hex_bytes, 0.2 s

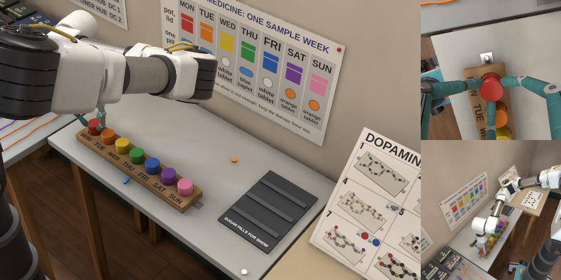R -298 951 1079, 0 100 0, 99 0 16, 31, tips 0 -20 198, 19 12 199, -20 12 199. Base. Camera 1805, 2 68 73, 100 -2 0

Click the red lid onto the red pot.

7FD80884A800800800E798007F18098008008008108077F3800800800
